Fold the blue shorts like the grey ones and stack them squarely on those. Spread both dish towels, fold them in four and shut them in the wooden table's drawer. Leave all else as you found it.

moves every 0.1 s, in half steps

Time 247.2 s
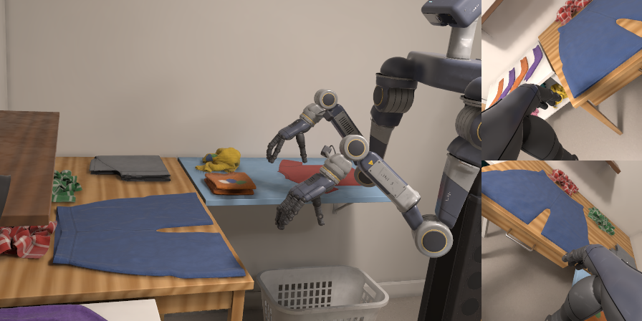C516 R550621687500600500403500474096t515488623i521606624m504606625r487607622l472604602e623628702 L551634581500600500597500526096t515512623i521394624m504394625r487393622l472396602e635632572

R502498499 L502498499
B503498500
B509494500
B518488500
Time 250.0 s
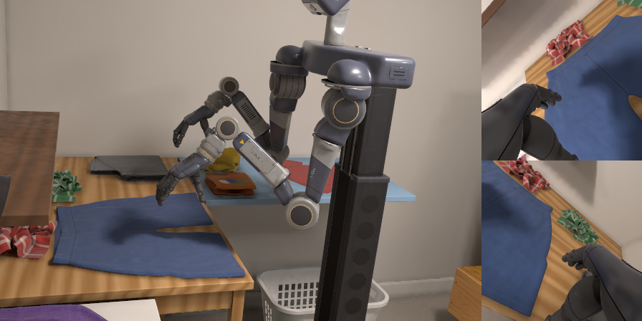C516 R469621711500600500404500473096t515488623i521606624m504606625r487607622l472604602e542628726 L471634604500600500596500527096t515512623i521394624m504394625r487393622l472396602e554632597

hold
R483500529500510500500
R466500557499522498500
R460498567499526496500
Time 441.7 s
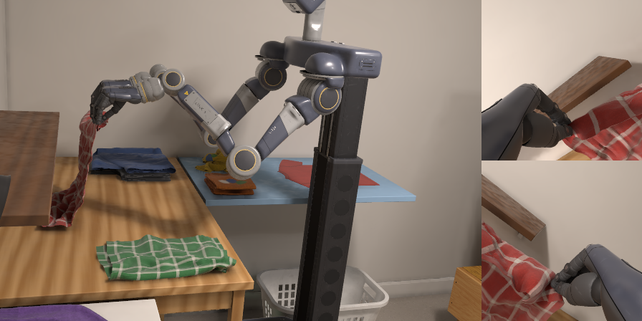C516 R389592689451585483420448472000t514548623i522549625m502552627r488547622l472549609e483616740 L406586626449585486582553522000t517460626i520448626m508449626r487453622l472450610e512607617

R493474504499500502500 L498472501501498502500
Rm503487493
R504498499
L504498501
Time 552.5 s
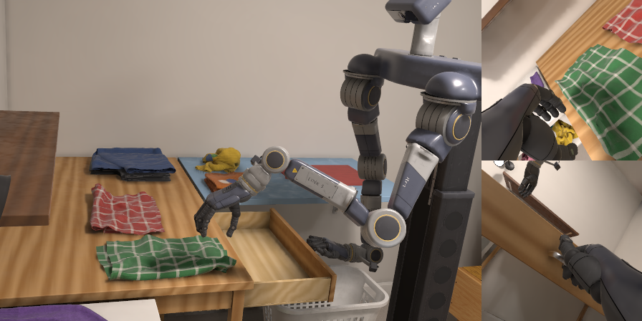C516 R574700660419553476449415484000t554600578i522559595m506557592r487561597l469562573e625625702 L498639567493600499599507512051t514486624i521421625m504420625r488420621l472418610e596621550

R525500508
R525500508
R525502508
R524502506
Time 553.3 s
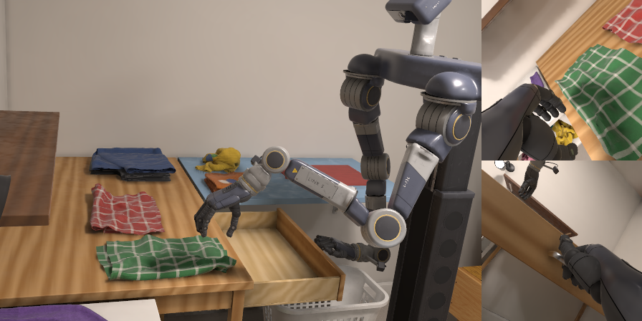C516 R581700662419553476449415484000t554600578i522559595m506557592r487561597l469562572e628624701 L498639567493600499599507512051t514486624i521421625m504420625r488420621l472418610e596621550

R511502503
hold
hold
hold
Re507498494
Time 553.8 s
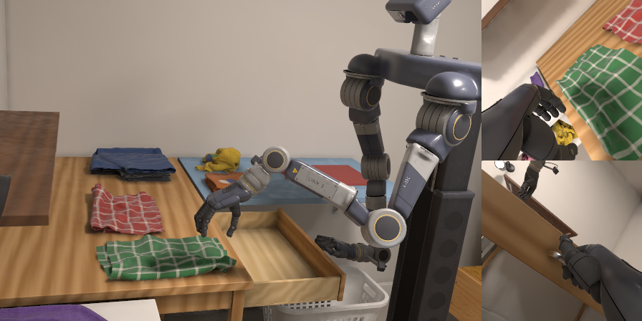C516 R581700662419553476449415484000t554600578i522559595m506557592r487561597l469562572e628624701 L498639567493600499599507512051t514486624i521421625m504420625r488420621l472418610e596621550

Re515496488
Re520496482
Re522496482
Ri500501500m499500500r501500500l500499501e516496483
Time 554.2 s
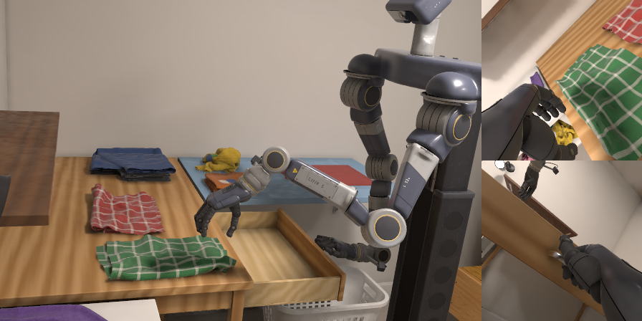C516 R581700662419553476449415484000t554600578i522559595m506557592r487561597l469562572e632623698 L498639567493600499599507512051t514486624i521421625m504420625r488420621l472418610e596621550

R507500502t504498501i500505504m500507508r500505504l500501509
Rt508497501i501516508m500516516r500509505l500504515
Rt508497501i501518508m500525516r499514507l500505515
Rt506497501i501516504m500523511r499513504l499505510
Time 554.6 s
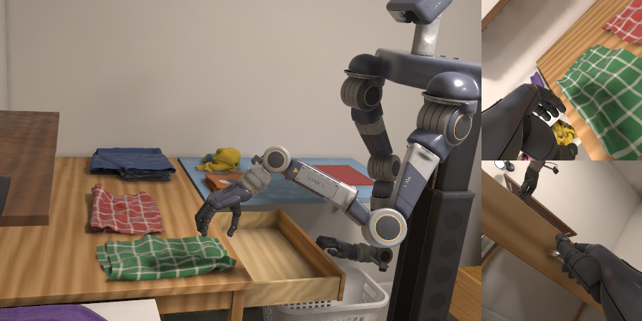C516 R583700663418553477449415484000t562597579i523576605m505577609r487573606l469564586e634623697 L498639567493600499599507512051t514486624i521421625m504420625r488420621l472418610e596621550

Ri500512502m500513504r499512502l499505507
Ri500508500m500504501r499508500l499505505
Rm500499500l499506505
Ri500498500l499507505
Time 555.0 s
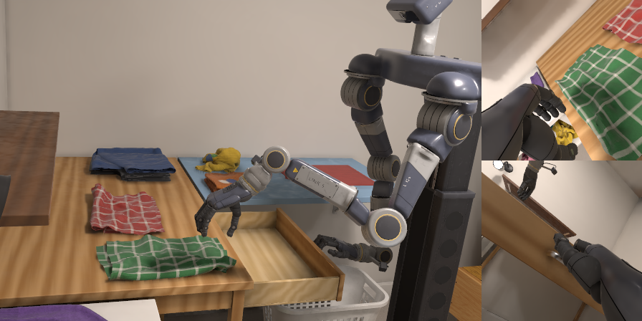C516 R583700663418553476450415485000t564595580i523586605m505584611r486583607l469567591e633623697 L498639567493600499599507512051t514486624i521421625m504420625r488420621l472418610e596621550

R493498498i500496500r500499499
Ri500495500l498506503
R493498498i500495499r501497499l498507502
R495496497i500495499r501496499
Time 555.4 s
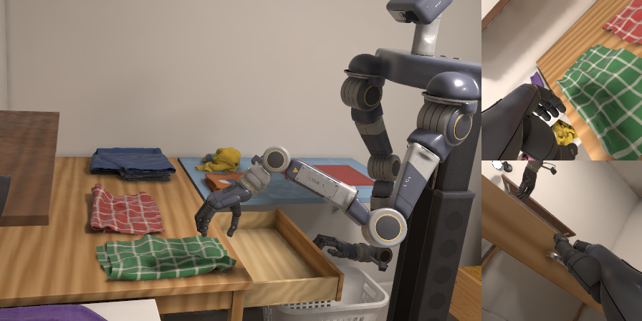C516 R582700663418553477450415485000t564595580i523583606m505584611r487583607l468567592e634623697 L498639567493600499599507512051t514486624i521421625m504420625r488420621l472418610e596621550

R495494497r501495499
R495490497i500495498r500495498l499508502
R498488499r500495498
R498486499r500495498l499510502
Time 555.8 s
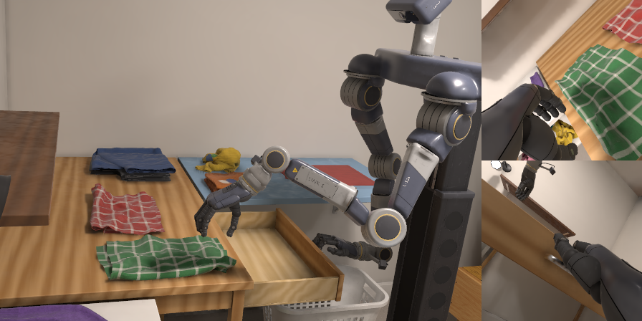C516 R582698663418552476450415486000t564595580i523579605m505584611r487579606l468569592e635622698 L498639567493600499599507512051t514486624i521421625m504420625r488420621l472418610e596621550

R497488497i499497498r500495498l499510502e511488511
R499486498
R504478501i500502501r500499500l500498499
R507468502r500502501l501494498
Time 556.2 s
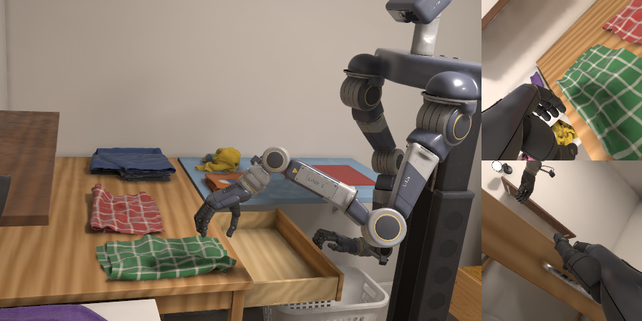C516 R582694662419553476449415485000t564595580i523578604m505584611r487576605l467574593e638619702 L498639567493600499599507512051t514486624i521421625m504420625r488420621l472418610e596621550

R507466502i500503501l501493498
R503464503502498493500r500502501
R493458506504496484500
R486454510506494478500
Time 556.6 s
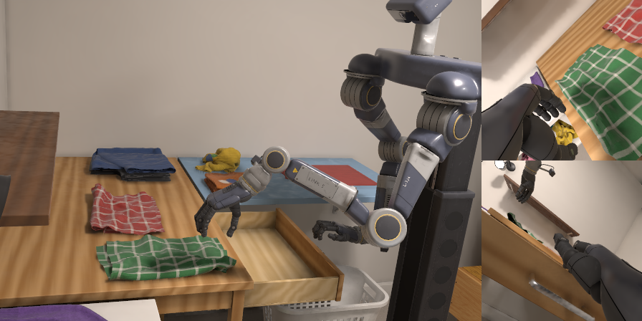C516 R581686663424560475443420481000t564595580i523581605m505584611r487578606l468569591e644609710 L498639567493600499599507512051t514486624i521421625m504420625r488420621l472418610e596621550

R486452510508494475500
R477458508508494477500
R460468505507496481500
R451476503506496484500
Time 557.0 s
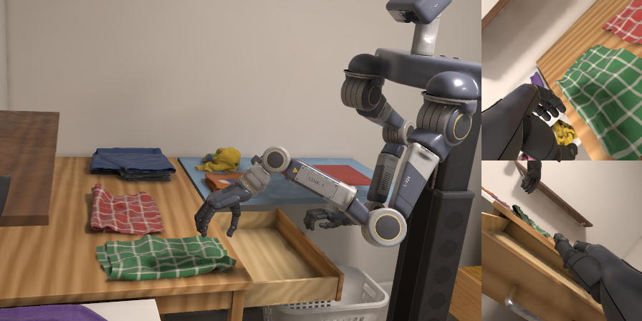C516 R576679665436573476432431475000t564595580i523581605m505584611r487578606l468568591e648596721 L498639567493600499599507512051t514486624i521421625m504420625r488420621l472418610e596621550

R449478503506496484500e490480525
R449478503506496484500
R449478503506496484500
R440478500507496486500
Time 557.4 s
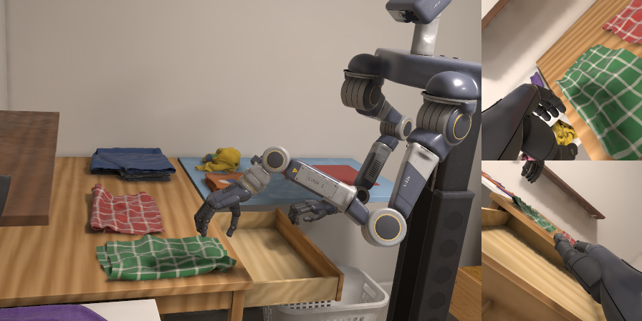C516 R563674666448583478424444469000t564595580i523581605m505584611r487578606l468568591e647592725 L498639567493600499599507512051t514486624i521421625m504420625r488420621l472418610e596621550

R425478491508494485500
R415478486508494483500
R412476482508494483500
R412476482508494485500
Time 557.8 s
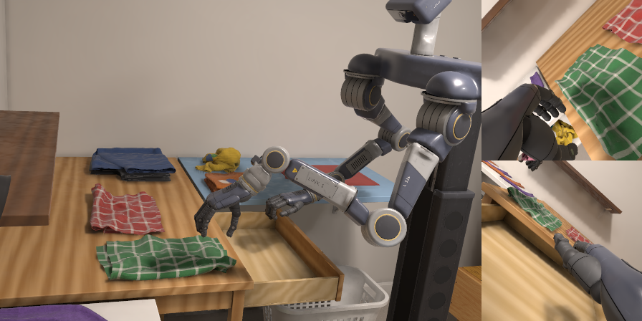C516 R544669663460590481419455462000t564595580i523581605m505584611r487578606l468568591e646600720 L498639567493600499599507512051t514486624i521421625m504420625r488420621l472418610e596621550

R413476484507494486500
R417474477506494484500
R424468463508494485500
R426462456509494487500e431584405
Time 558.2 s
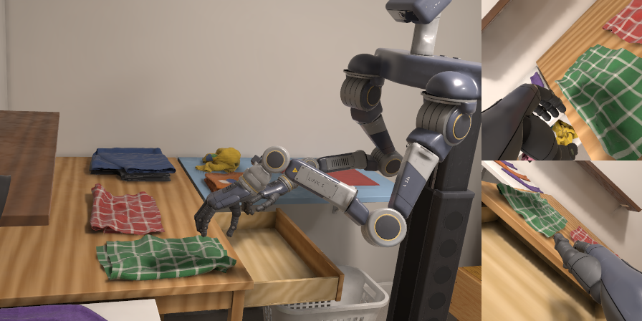C516 R526663656471594485417467456000t564595580i523581605m505584611r487578606l468568591e637618703 L498639567493600499599507512051t514486624i521421625m504420625r488420621l472418610e596621550

R428460455508494485500e411574414
R430460455507494486500e396560420
R429462453507494488500
R430464448507496488500
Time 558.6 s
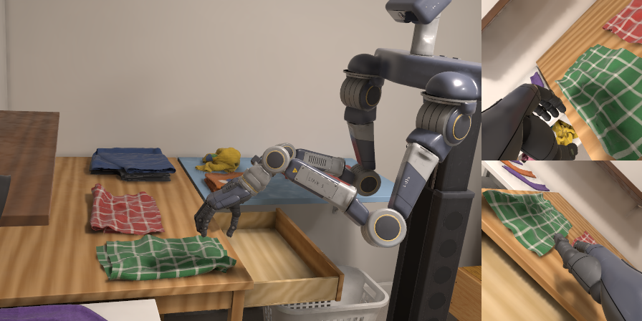C516 R509655646481598489416478450000t564595580i523581605m505584611r487578606l468568591e615632685 L498639567493600499599507512051t514486624i521421625m504420625r488420621l472418610e596621550

R432466440506496490500
R433466435504496493500
R433466435505496495500
R432468433505498495500
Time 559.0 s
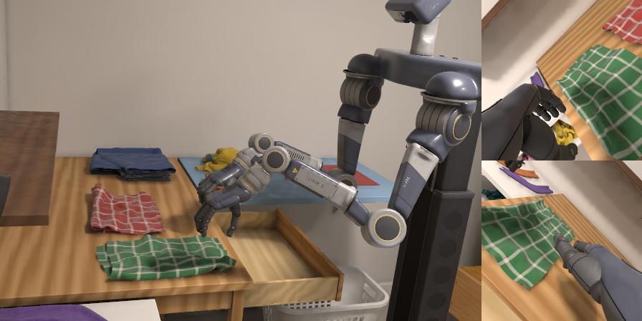C516 R494648632488599492416486447000t564595580i523581605m505584611r487578606l468568591e592633668 L498639567493600499599507512051t514486624i521421625m504420625r488420621l472418610e596621550

R434468433504498493500
R452474451503498495500
R478486479502498499500
hold
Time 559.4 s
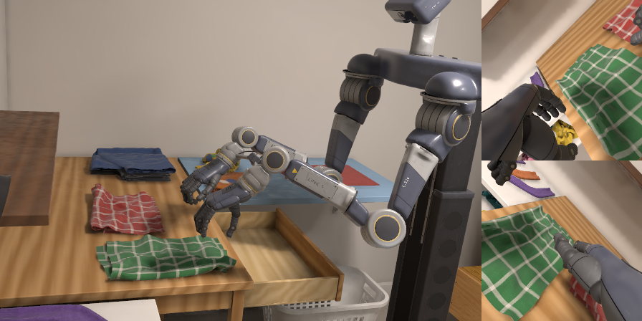C516 R485644623492600495416490446000t564595580i523581605m505584611r487578606l468568591e578628658 L498639567493600499599507512051t514486624i521421625m504420625r488420621l472418610e596621550

hold
hold
Rt503498502i500501503
Rt512478515i500506512m500503503r500502502
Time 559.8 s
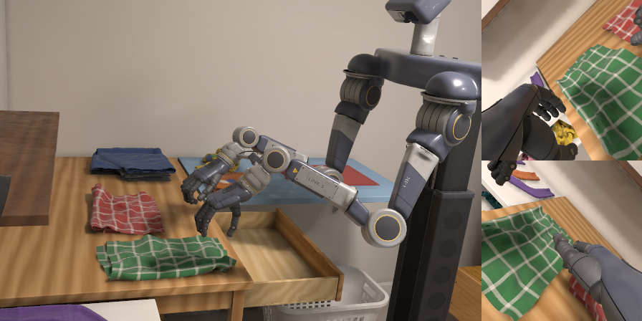C516 R485644624491599495416490446000t565595580i523581605m505584611r487578606l468568591e578628658 L498639567493600499599507512051t514486624i521421625m504420625r488420621l472418610e596621550

Rt506447533i499517518m499510508r500508508l501505507
Rt477420541i499523514m499516511r500518514l502517514
Rt443415528i498515507m499514509r501520512l503530511
Rt451443512i499504502r501516507l503526504
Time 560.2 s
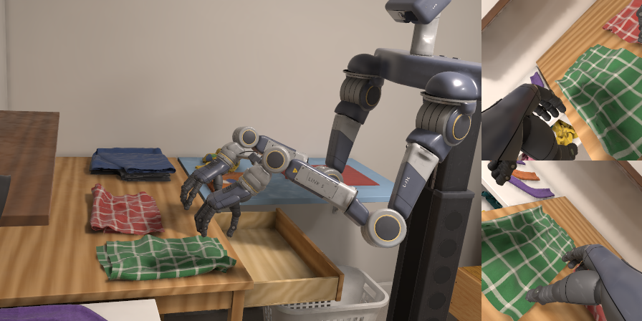C516 R485644624491599494416490446083t537506626i521606624m504601623r487599621l471594605e578629658 L498639567493600499599507512051t514486624i521421625m504420625r488420621l472418610e596621550

Rt468471499i499501500m500506502
Rt489489497i500501500r500505501
Rt493496499m500503501r500503500l501503498
hold
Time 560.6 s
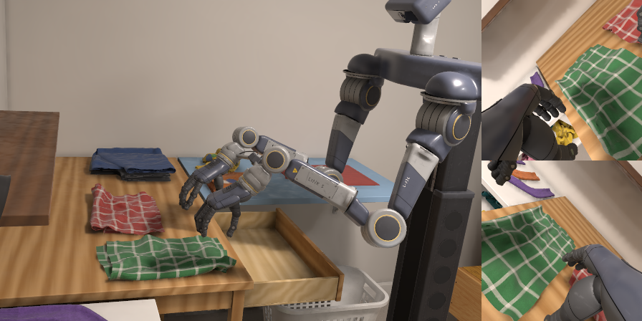C516 R485644624491599495416490446096t516488623i521605624m504606625r487606622l472603603e578629658 L498639567493600499599507512051t514486624i521421625m504420625r488420621l472418610e596621550

R498500499t498509501i500495501m500493500r500496500l500499501 L498502501t501504500i500495500m500495500r500495500l500495500
R480506487501498498500t499513501i500488501m500488500r500489500l500491505 L482510501499504498500t501505500l500496500
R463512477503494497500t500514501i500489500m500488500r500489500l500492504 L468518503501506496500t500504500l500496500
R453514473503492495500i500492499m500487500r500489500l501494503 L459524503501506496500
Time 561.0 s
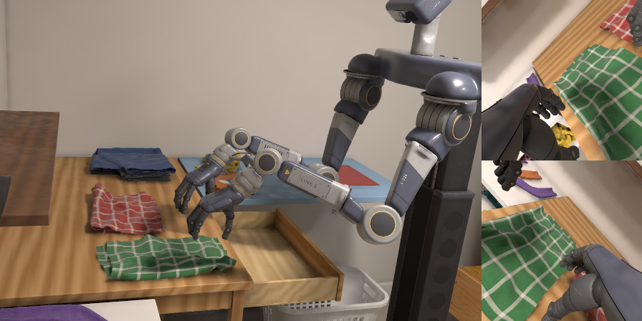C516 R480646620494600496418492443078t515501624i521592626m504594625r488595622l472596607e574626656 L493642567495600500599505509060t515490624i521416625m504416625r488415621l472413610e593619550

R454514475503492495500t500505500i500492499m500489500r500489500l501492503 L459524501499508498500
R456514475503492497500t500501498i500495500m500495500r500496500l500491503 L461522502499508498500
R458514474503494497500t500501498i500495500m500497500r500496500 L462522504499508498500
R456512475501494498500t500500499i500497500m500498500r500497500 L461522502499506498500
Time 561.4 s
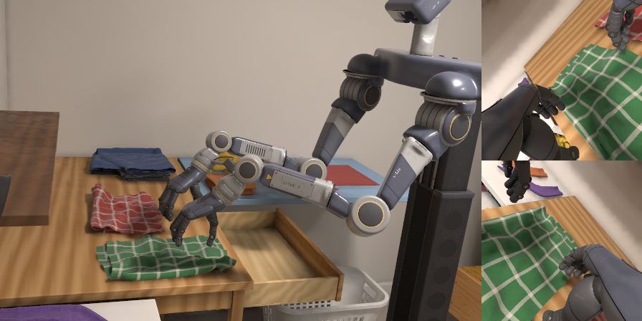C516 R469650614498600498421497439066t515505624i521586625m504585625r488588622l472587610e563620652 L483648568498600499600502503060t515491624i521416625m504416625r488415621l472413610e586614550

R456514475501494498500t500513501i500490500m500495500 L461524502501506498500
R456514475503492497500t500504500i500498500m500499500 L461524502501508498500
R460514476503494497500t500514500i500494500m500497500 L463522502499506498500
R475516484t500497499i500504500m500502500 L476520502
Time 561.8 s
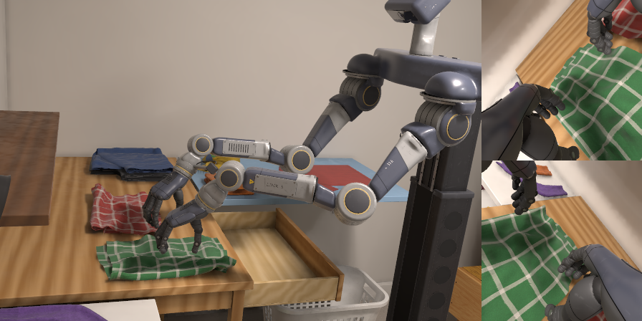C516 R460653609501600500424501435051t515515625i521580625m504582625r488585622l472586610e553610649 L474653568500600500600500498060t515491624i521416625m504416625r488415621l472413610e578608552

R492520492t500496500 L491520505500502500500
R497520497 L497520503
R499518496 L496518501
R497520497500498500500 L494520502
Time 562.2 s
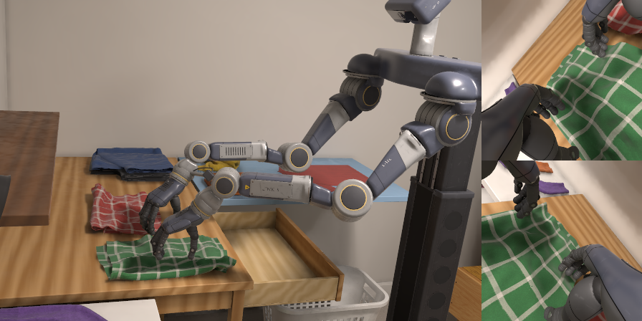C516 R458658607500600500424500435060t515509625i521584625m504584625r488585622l472586610e551608649 L473658568500600500600500498060t515491624i521416625m504416625r488415621l472413610e576607554

R497522497 L495522503
R499522498 L499522502
R502524499 L502524499
R502524501 L504526501
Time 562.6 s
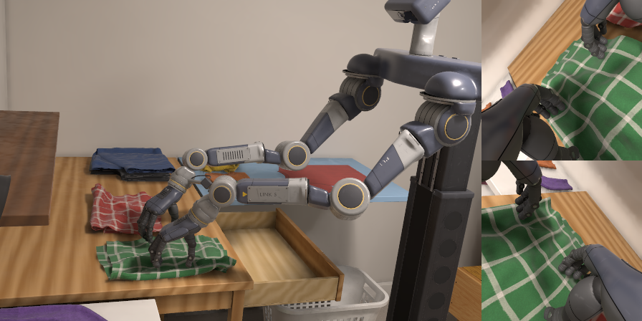C516 R458664607501600500425501434060t515509625i521584625m504584625r488585622l472586610e549607649 L472664569500600500600500498060t515491624i521416625m504416625r488415621l472413610e576607556

R502522501 L502522501
R502516501 L502516501
R502510501 L502508501
R504506501 L504506499
